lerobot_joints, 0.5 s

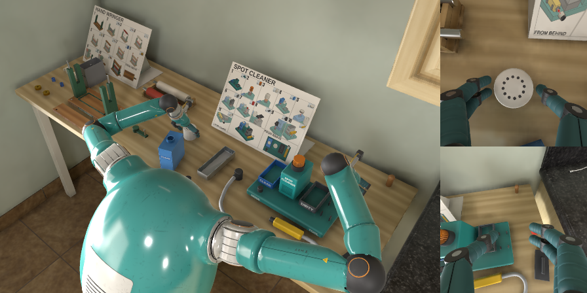R joints 75 112 -32 129 -95 69 -33, 491 -364 251, 64 -8 -77, -12 -99 0, 51, tips 0 -35 145, 12 34 146, -12 34 146. L joints 40 70 -8 116 -122 86 -52, 525 362 37, 44 1 -90, 0 -100 -1, 74, tips 0 46 145, 12 -45 147, -12 -45 147. Torso joints 412. Base. Camera -437 -585 1219, 56 45 -69, 63 -78 0
{"right_j1.pos": 74.6, "right_j2.pos": 112.4, "right_j3.pos": -32.0, "right_j4.pos": 128.6, "right_j5.pos": -95.4, "right_j6.pos": 69.2, "right_j7.pos": -32.6, "right_grip.pos": 41, "right_thumb_x.pos": 0.0, "right_thumb_y.pos": -34.5, "right_thumb_z.pos": 145.5, "right_index_x.pos": 11.5, "right_index_y.pos": 33.8, "right_index_z.pos": 146.3, "right_middle_x.pos": -11.5, "right_middle_y.pos": 33.7, "right_middle_z.pos": 146.2, "left_j1.pos": 40.1, "left_j2.pos": 69.6, "left_j3.pos": -8.4, "left_j4.pos": 116.0, "left_j5.pos": -122.1, "left_j6.pos": 85.6, "left_j7.pos": -52.4, "left_grip.pos": 59, "left_thumb_x.pos": 0.0, "left_thumb_y.pos": 46.5, "left_thumb_z.pos": 145.3, "left_index_x.pos": 11.5, "left_index_y.pos": -44.8, "left_index_z.pos": 146.7, "left_middle_x.pos": -11.5, "left_middle_y.pos": -44.8, "left_middle_z.pos": 146.7, "t1.pos": 412.4, "forward.pos": 0.0, "left.pos": 0.0, "turn_left.pos": 0.0}

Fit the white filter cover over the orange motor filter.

{"right_j1.pos": 74.6, "right_j2.pos": 112.4, "right_j3.pos": -32.0, "right_j4.pos": 128.6, "right_j5.pos": -95.4, "right_j6.pos": 69.2, "right_j7.pos": -32.6, "right_grip.pos": 41, "right_thumb_x.pos": 0.0, "right_thumb_y.pos": -34.8, "right_thumb_z.pos": 145.5, "right_index_x.pos": 11.5, "right_index_y.pos": 34.1, "right_index_z.pos": 146.3, "right_middle_x.pos": -11.5, "right_middle_y.pos": 33.9, "right_middle_z.pos": 146.2, "left_j1.pos": 40.1, "left_j2.pos": 69.6, "left_j3.pos": -8.4, "left_j4.pos": 116.0, "left_j5.pos": -122.1, "left_j6.pos": 85.6, "left_j7.pos": -52.4, "left_grip.pos": 47, "left_thumb_x.pos": 0.0, "left_thumb_y.pos": 37.7, "left_thumb_z.pos": 145.3, "left_index_x.pos": 11.5, "left_index_y.pos": -36.7, "left_index_z.pos": 146.7, "left_middle_x.pos": -11.5, "left_middle_y.pos": -36.7, "left_middle_z.pos": 146.7, "t1.pos": 412.4, "forward.pos": 0.0, "left.pos": 0.0, "turn_left.pos": 0.0}
